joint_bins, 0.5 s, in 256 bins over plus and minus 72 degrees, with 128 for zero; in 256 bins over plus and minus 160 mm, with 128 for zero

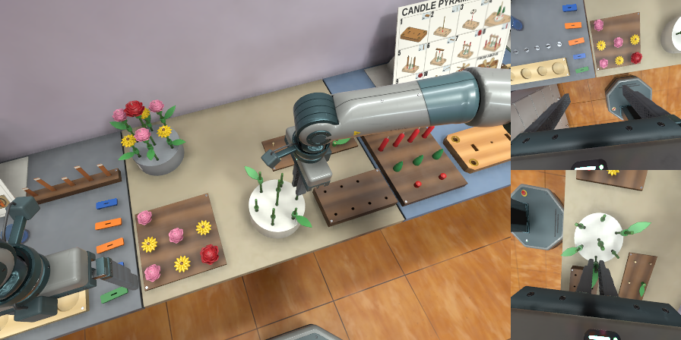R joints 109 27 -105 105 -76 79 -16, 573 -88 137, 1 0 -100, 100 1 1, 13. L joints -19 129 27 124 123 -73 45, 442 354 244, 0 0 -100, 0 -100 0, 128. Torso joints 596. Base. Camera 298 90 793, 47 -12 -88, -29 -96 -2

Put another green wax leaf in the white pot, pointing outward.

128 128 128 128 128 128 128 51 128 128 128 128 128 128 128 255 128 128 128 128
